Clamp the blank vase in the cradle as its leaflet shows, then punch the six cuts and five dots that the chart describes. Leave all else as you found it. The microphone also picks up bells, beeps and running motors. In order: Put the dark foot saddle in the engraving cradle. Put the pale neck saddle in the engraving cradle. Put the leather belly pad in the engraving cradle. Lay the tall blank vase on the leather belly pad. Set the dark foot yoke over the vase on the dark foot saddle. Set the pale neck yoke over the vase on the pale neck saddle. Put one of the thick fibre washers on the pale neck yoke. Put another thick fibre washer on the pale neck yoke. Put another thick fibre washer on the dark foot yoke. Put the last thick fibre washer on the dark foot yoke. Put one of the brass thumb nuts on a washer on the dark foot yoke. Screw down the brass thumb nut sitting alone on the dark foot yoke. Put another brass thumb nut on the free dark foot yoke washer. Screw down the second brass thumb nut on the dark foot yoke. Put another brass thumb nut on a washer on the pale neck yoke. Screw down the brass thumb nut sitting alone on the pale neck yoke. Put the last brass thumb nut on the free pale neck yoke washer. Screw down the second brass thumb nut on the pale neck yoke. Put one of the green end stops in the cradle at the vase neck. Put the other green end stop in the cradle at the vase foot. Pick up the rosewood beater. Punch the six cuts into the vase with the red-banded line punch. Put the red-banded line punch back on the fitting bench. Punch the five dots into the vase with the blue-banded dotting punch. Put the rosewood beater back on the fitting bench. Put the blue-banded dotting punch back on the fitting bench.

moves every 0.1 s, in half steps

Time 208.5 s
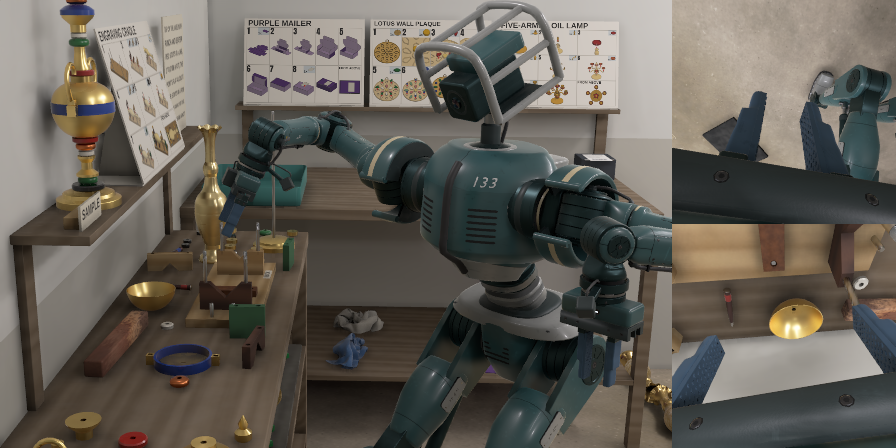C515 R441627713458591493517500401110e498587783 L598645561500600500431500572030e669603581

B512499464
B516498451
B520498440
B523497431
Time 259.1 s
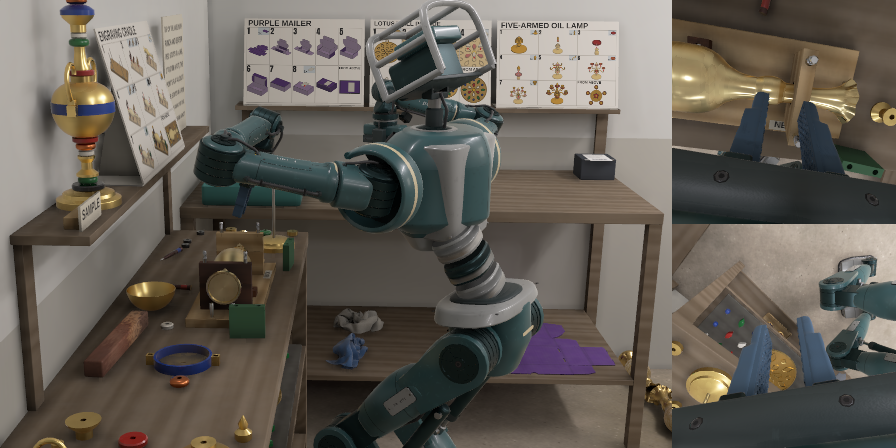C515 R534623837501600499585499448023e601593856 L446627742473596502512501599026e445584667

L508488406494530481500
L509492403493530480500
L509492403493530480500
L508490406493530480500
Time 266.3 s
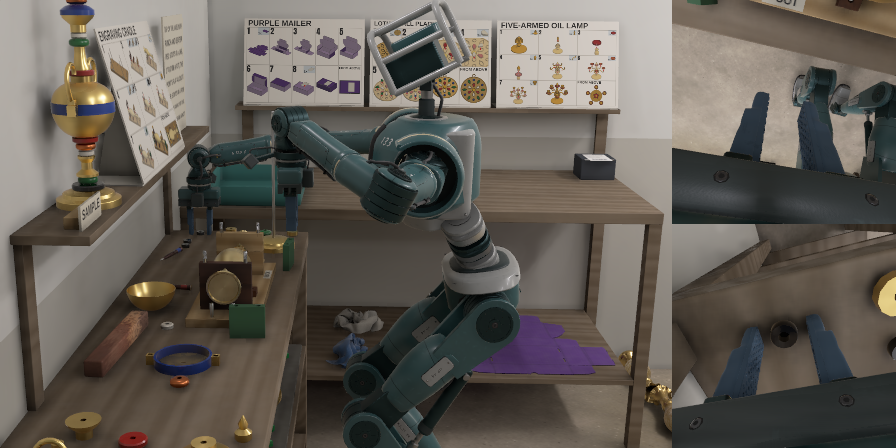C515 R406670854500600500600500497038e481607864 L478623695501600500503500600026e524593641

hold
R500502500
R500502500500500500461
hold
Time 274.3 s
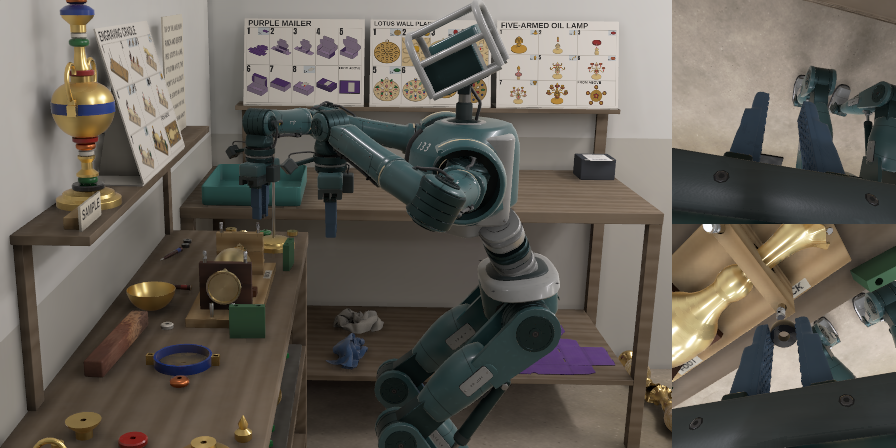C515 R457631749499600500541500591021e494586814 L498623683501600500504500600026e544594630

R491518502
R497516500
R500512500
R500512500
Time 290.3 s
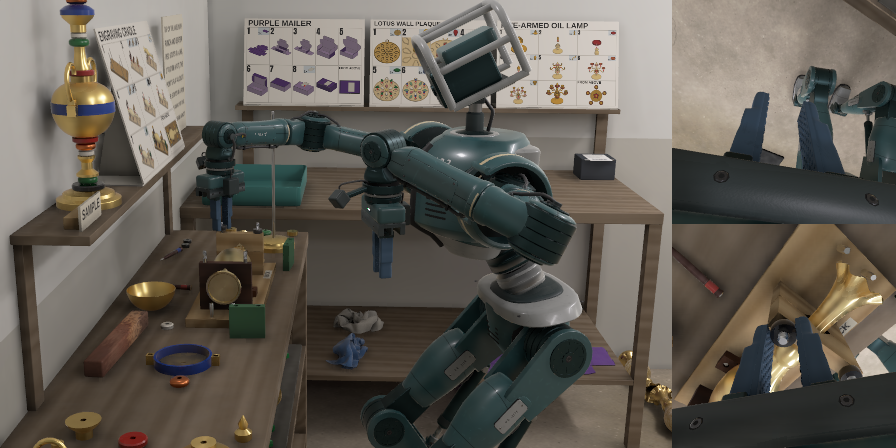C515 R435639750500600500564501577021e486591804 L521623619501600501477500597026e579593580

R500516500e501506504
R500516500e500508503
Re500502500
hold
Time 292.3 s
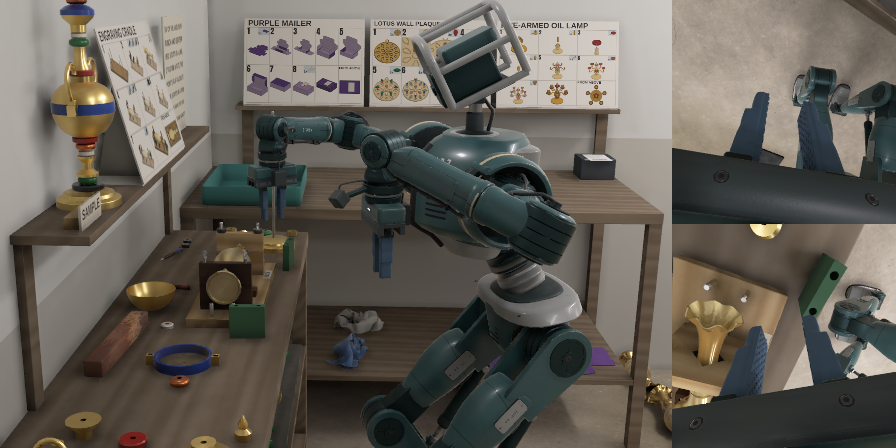C515 R465639776499600500587501550032e510594832 L521623619501600501477500597026e579593580

R581522570499528498500
R580522568500528497500
R577522565502526499500
R569522559502524499500
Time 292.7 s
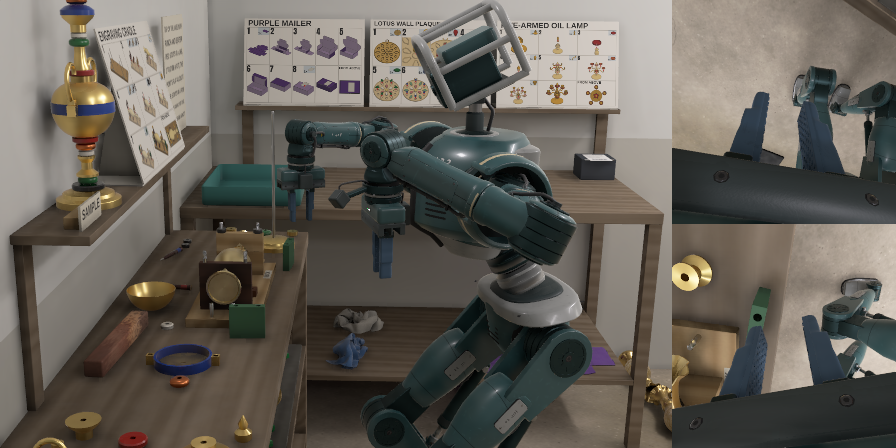C515 R481643790499600500595501532032e530599842 L521623619501600501477500597026e579593580

R556516550500520497500
R538510535500512497500
R527508522502508499500e538512504
R513504510e517512501
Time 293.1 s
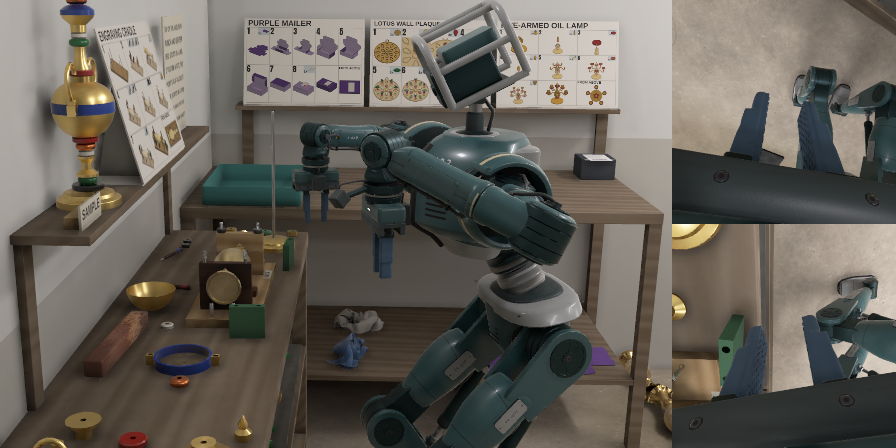C515 R489646796500600500597500524032e544602845 L521623619501600501477500597026e579593580

hold
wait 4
R498500501
hold
R498500501
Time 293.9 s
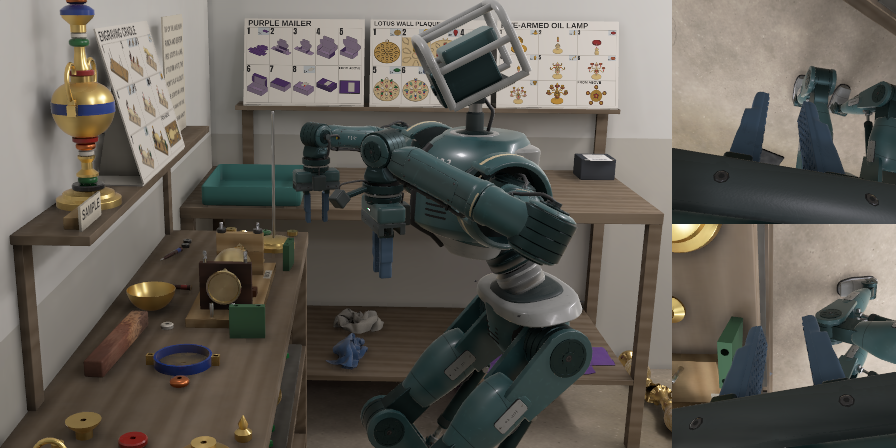C515 R488645797500600500597499524032e544603845 L521623619501600501477500597026e579593580

hold
hold
B500499497
B502496487
B504492472
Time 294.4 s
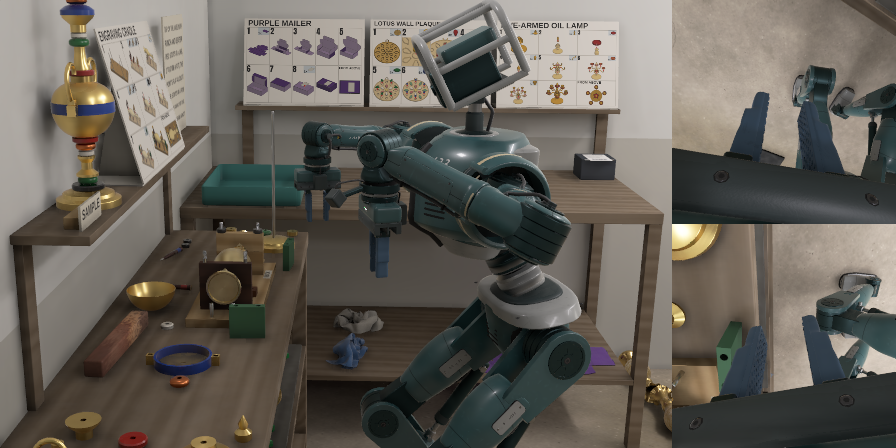C515 R490645799500600500598500521032e545603846 L518623621501600501479499598026e577593580

B506487456
B507482444
B508479435
B509477428
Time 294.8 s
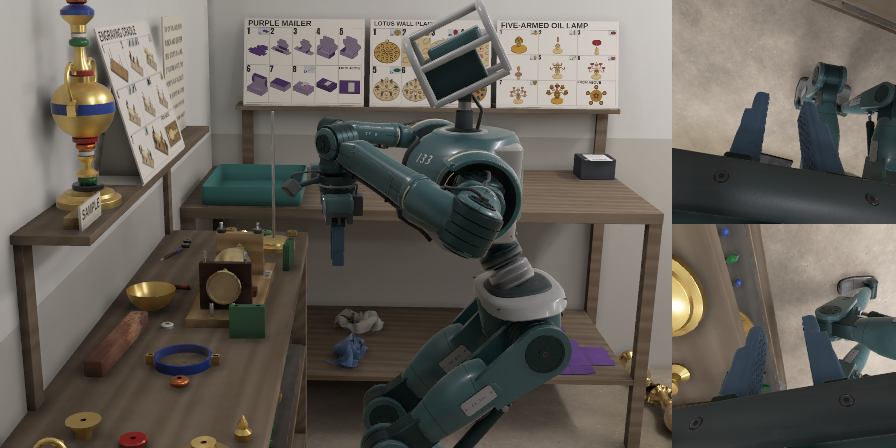C515 R500645820501600500600499505032e561603856 L498623640501600500496500600026e553593588

B509476424
B509477425
B509478428
B508480436
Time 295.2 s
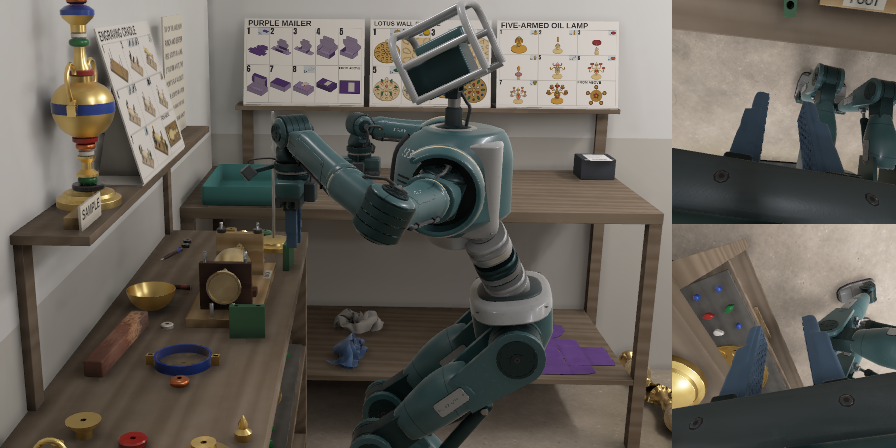C515 R519646843500600500599500483032e586603865 L479623668501600500517500599026e520593606

B507483446
B505487458
B504491472
B502496487
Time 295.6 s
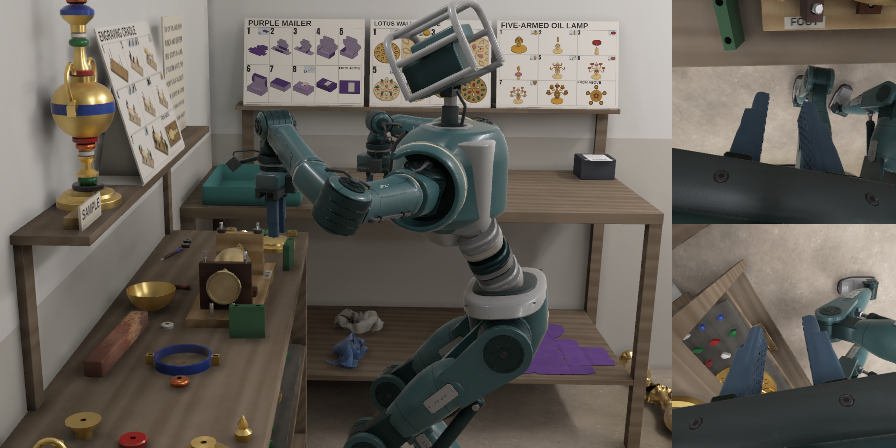C515 R530646854500600500596500473032e602603868 L471623684501600500528500596026e503593620

B502498491
B505497482
B509494466
B513490451
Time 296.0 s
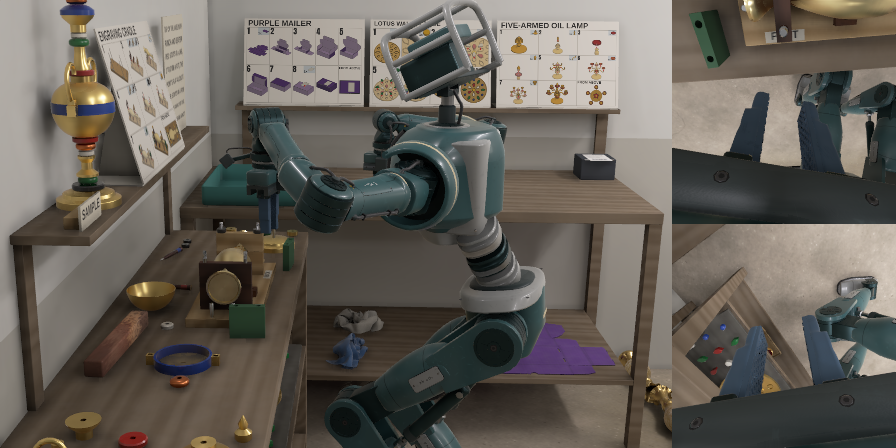C515 R536645858501600500594499466032e608603869 L466623692501600500534500594026e495593625

B516488440
B518486431
B519485426
B520484424
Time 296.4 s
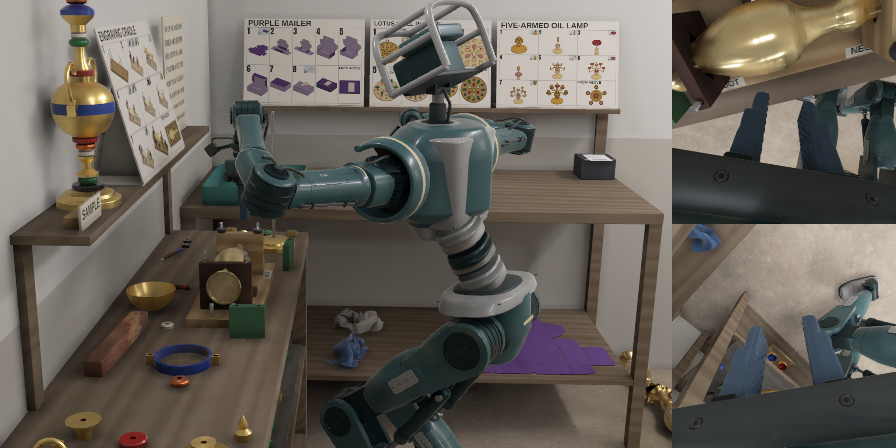C515 R556645871501600500585500448032e627603866 L453623722501600500553500585026e470593649

B519484426
B518485430
B516487438
B513490448
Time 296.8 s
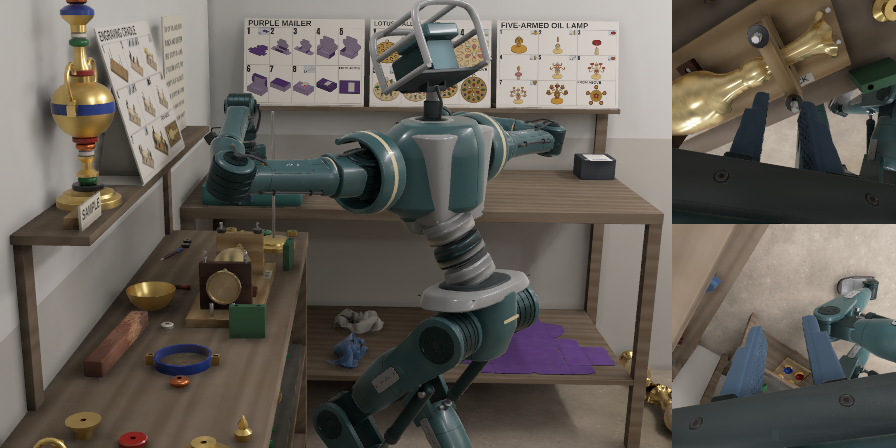C515 R577646879500600500574500432032e646603860 L448623753501600499568500573026e449593680

B510493460
B507495475
hold
hold
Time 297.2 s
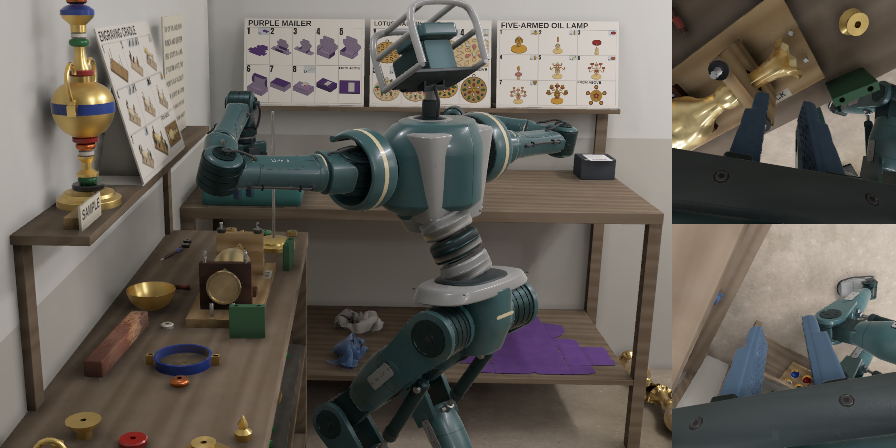C515 R584646881500600500569499428032e654603857 L447623763501600499572500569026e442593693

hold
hold
hold
L492508512500500503512
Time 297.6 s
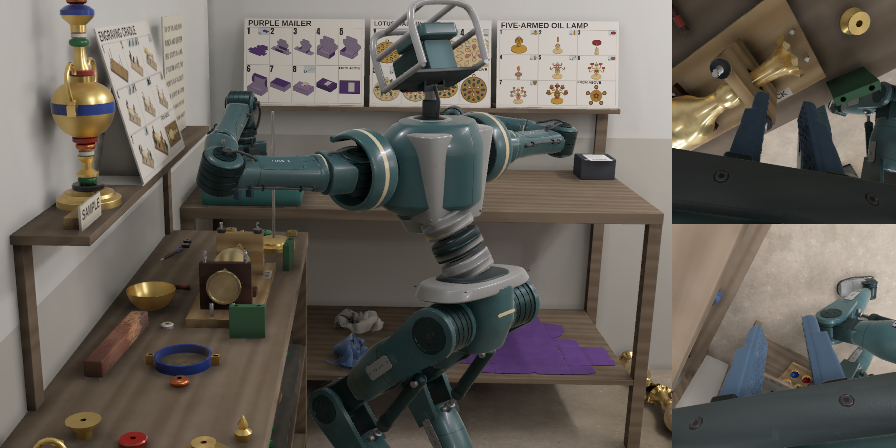C515 R584645880501600500570499428032e654603857 L447623763501600500572500569028e442593692

L481518527501500507500
L470532547501500510500
L462540560500500513500
L457546569500500516500
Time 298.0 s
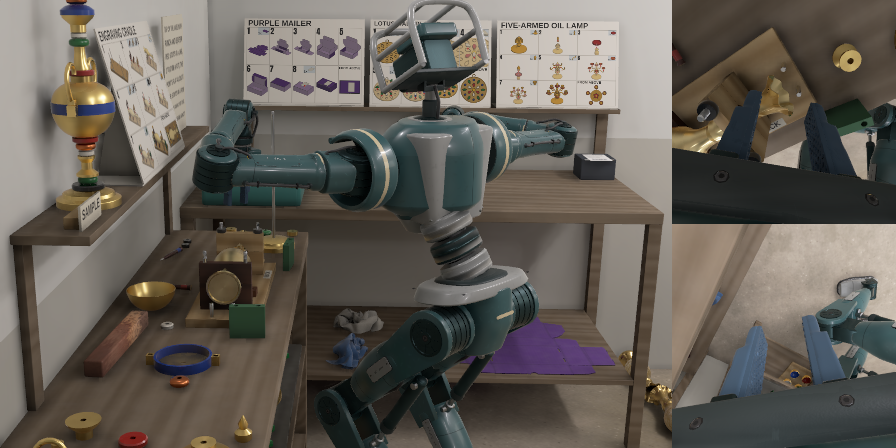C515 R584645880501600500569499428032e654603857 L440630773493600500572505569038e439593699

L451548574500500518500
L449550578501500520500
L447552580501500520500e482502571
L447552580501502520500
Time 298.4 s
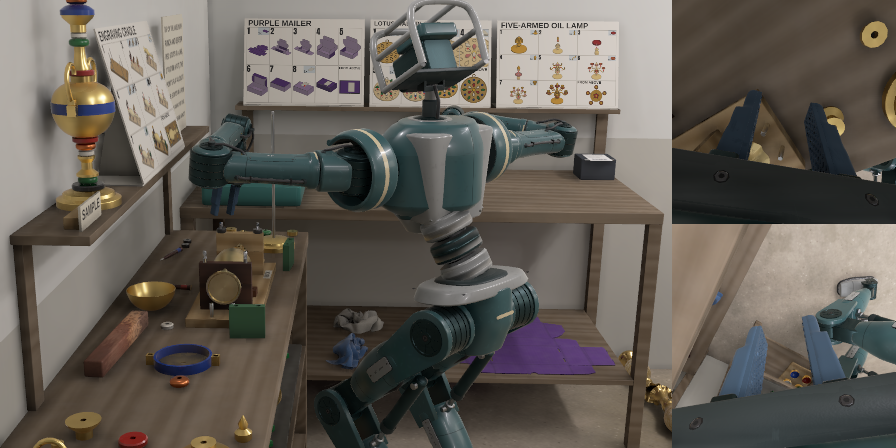C515 R584645880501600500569499428032e654603857 L429640789480598500571515569038e434594713

L449550578501502520500
L449552578501500520500
L449550578501500520500
L449550578503500519500
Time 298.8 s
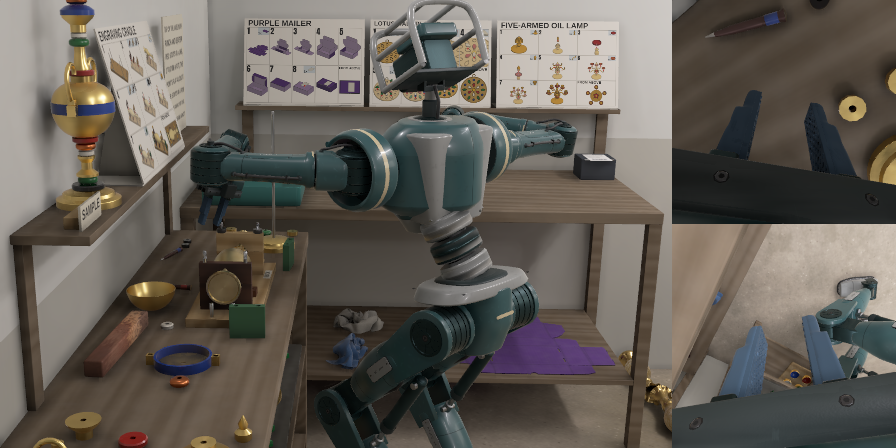C515 R584645880501600500569499428032e654603857 L419651806467595500568524569038e432597729

L452546576503500519500
L458540565502500517500
L466532553500502513500
L474524538501502510500
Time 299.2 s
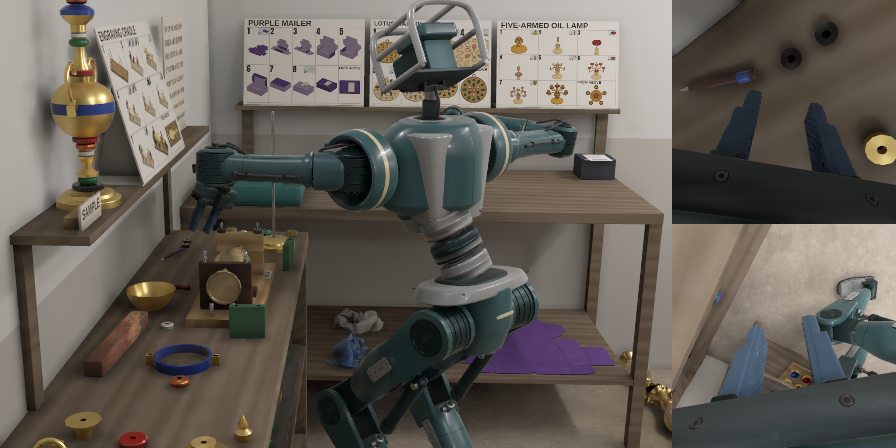C515 R584645880501600500569499428032e654603857 L411659819458591500566530569038e433600742

L484514524
L494506511503500503500
hold
hold
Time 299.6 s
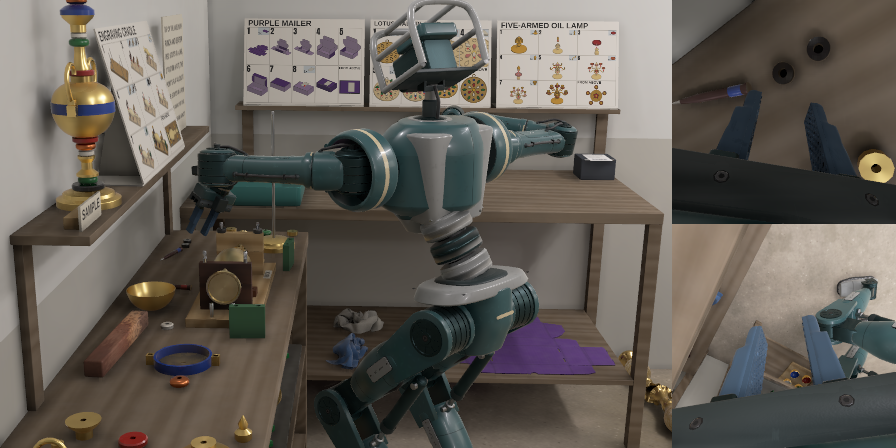C515 R584645880501600500569499428032e654603857 L409660821456590501565531569038e434602745

hold
L489508502499500493500
L475520505498500486500
L468530509499500477500
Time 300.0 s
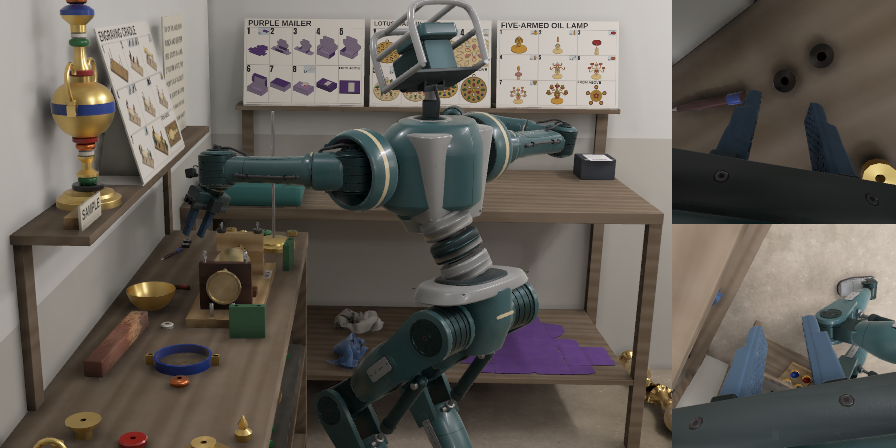C515 R584645880501600500569499428032e654603857 L406663821463593501567527569038e434602746

L468534509498498470500
L474530507500498466500
L484524503500500463500
L493516501501500467500
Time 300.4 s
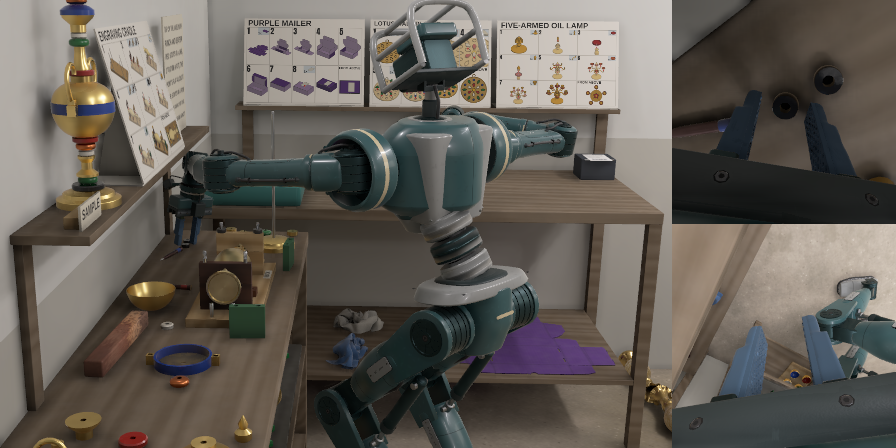C515 R584645880501600500569499428032e654603857 L401668822487599500572509569038e436606752

L498512501501500473500
L501512502499500480500
L500510500500500487500
hold
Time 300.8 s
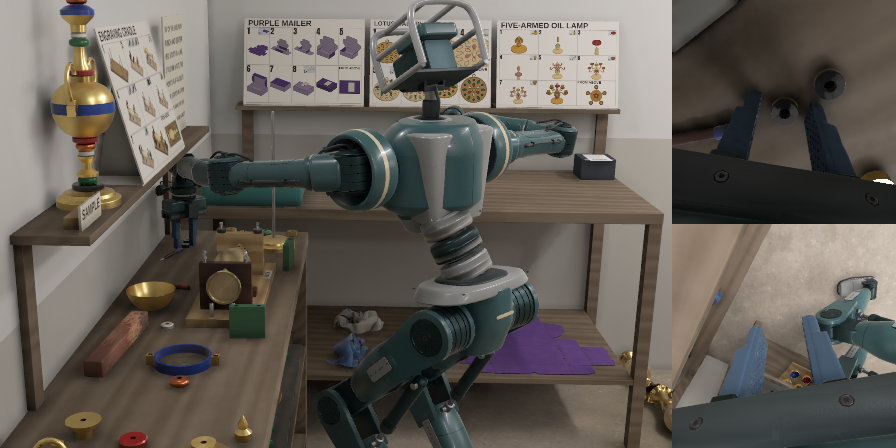C515 R584645880500600500569500428032e654603857 L401670823500600500572500569038e437608757

hold
hold
L500504500498500501462
hold
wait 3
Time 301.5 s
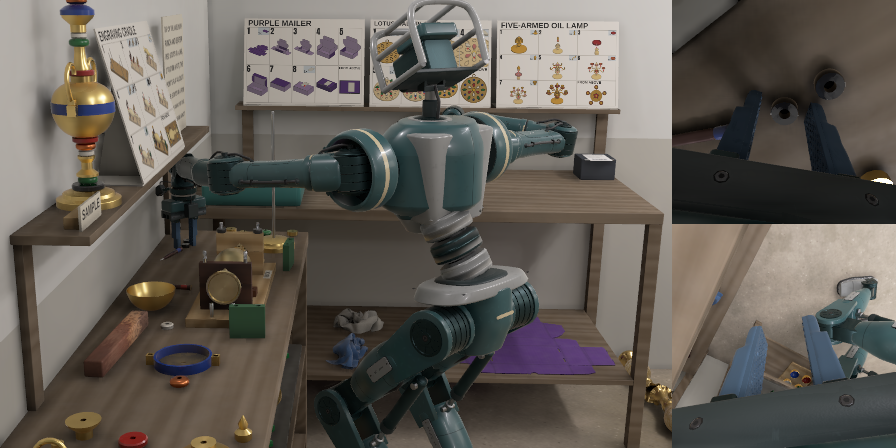C515 R584645880500600500569499428032e654603857 L402670823500600500572500569033e437608757

hold
hold
hold
hold
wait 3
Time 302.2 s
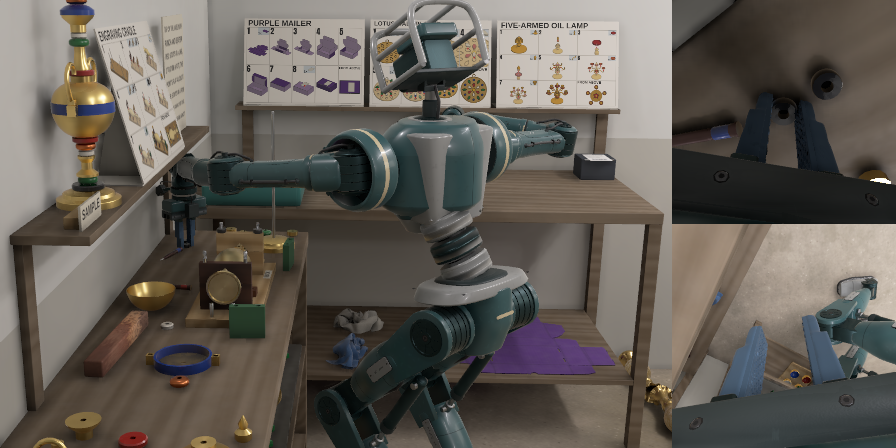C515 R584645880500600500569499428032e654603857 L402670823500600500572500569021e438608757

L498488494497500503500
L496474493498500507500
L497472497500500516500
L499484498501500526500
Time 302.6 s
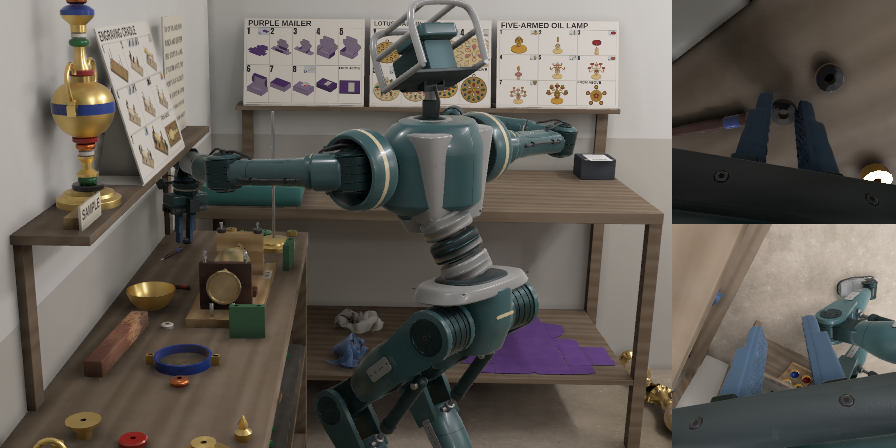C515 R584645880501600500569499428032e654603857 L401666822492600500572506569021e436606755

L503492500501500531500
L508488501500500534500
L521472500502500536500
L533458498500500534500
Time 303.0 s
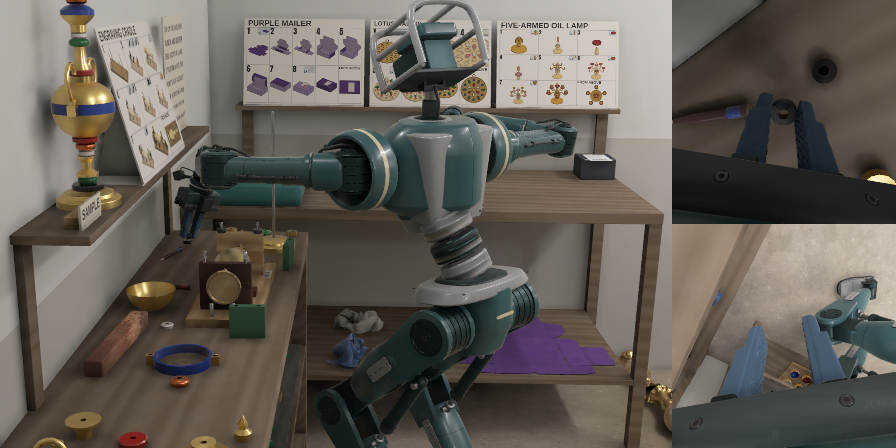C515 R584645880501600500569499428032e654603857 L404662822468595500569523569021e435603749

L544444481501498523500
L552434463501496507500
L554436443501494489500
L555440432500492476500
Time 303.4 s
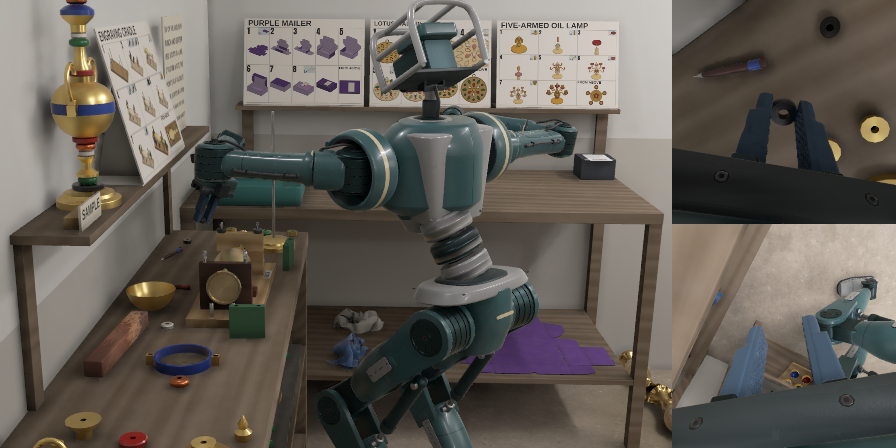C515 R584646880500600500569499428032e654603857 L415649813466594500566524571021e433597740

L554442425499490469500
L554444425499490469500e499478432
L554442425499492469500e502480432
L552444429499492472500e505486435
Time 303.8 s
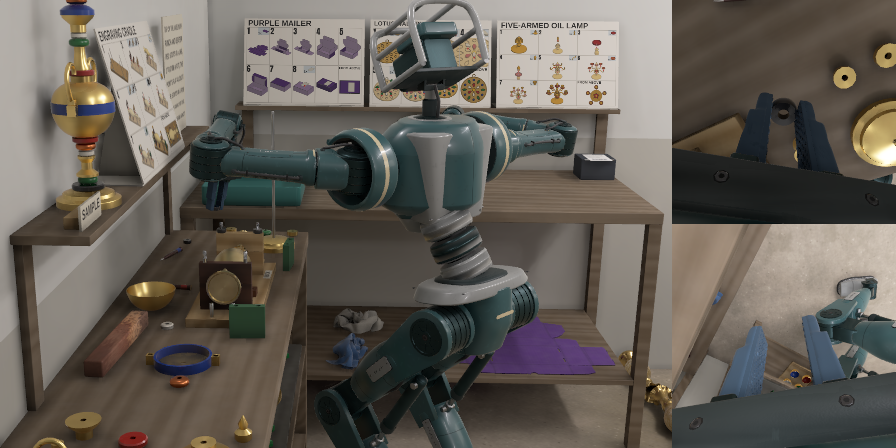C515 R584645880500600500569499428032e654602857 L426637798485599499565510576021e433593725

L544452438499494474500e507488447
L538460449499494477500e506496455
L525472465500496484500e505498469
L516482478501498489500
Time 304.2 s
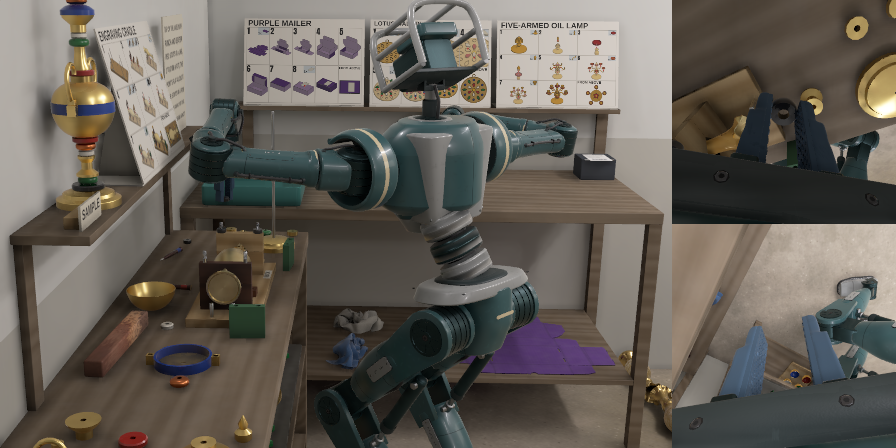C515 R584646880501600500569499428032e654602857 L433630788498600499563502578021e434592716

L508492491
hold
L500500500
L500500500
hold
B497503503
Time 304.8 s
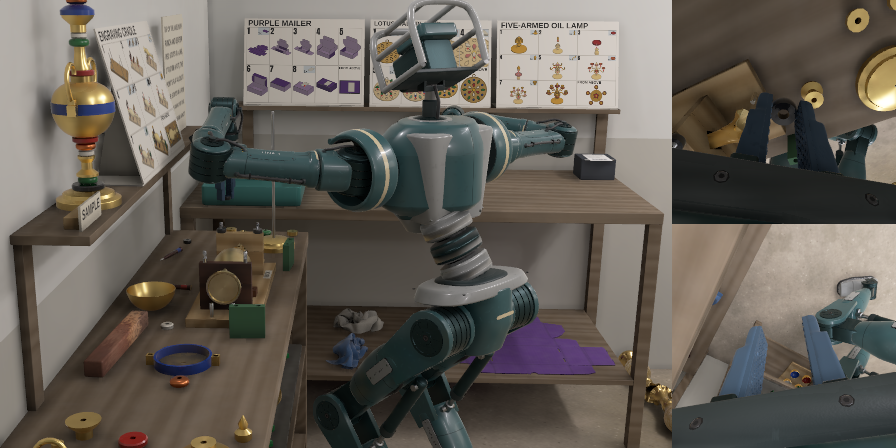C515 R584645880500600500570499428032e654603857 L433629788500600499563501578021e434591715

B493508507
B489515513
B485521518
B481525522
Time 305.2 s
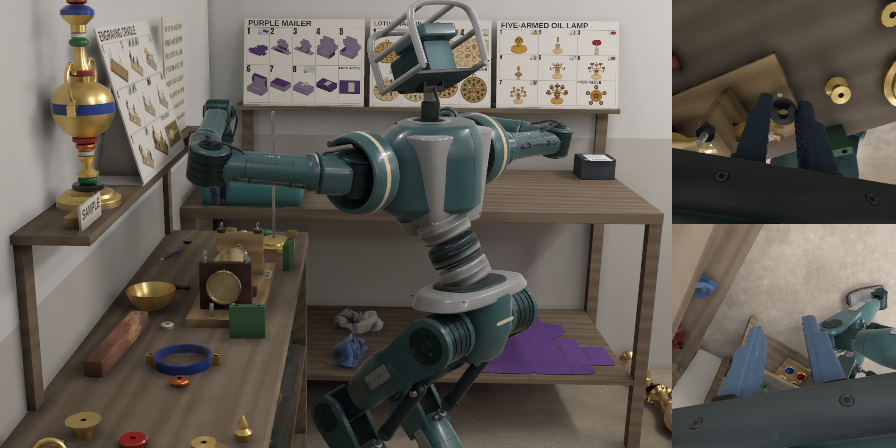C515 R577646873501600500572499431032e649603853 L431629774500600499559501580021e435591704

B477529525
B474532529
B472535531
B471536532
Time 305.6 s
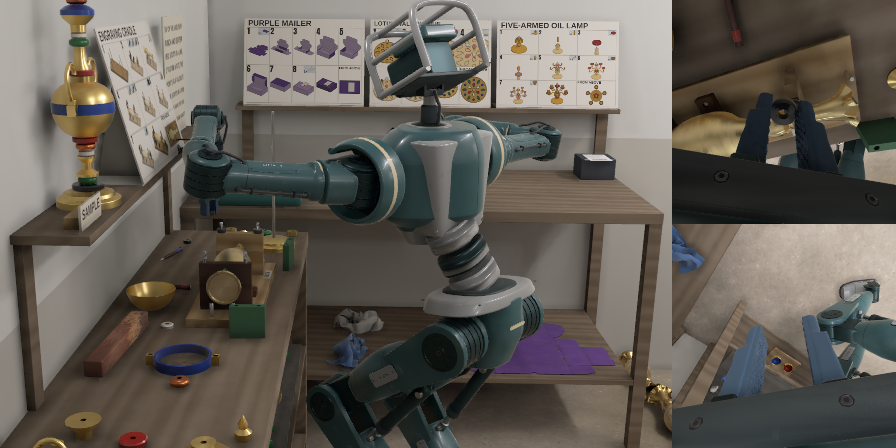C515 R566646857501600500578499437032e639603844 L428629746500600499552500585021e438592677

B471537532
B472535531
B473534530
B476530527
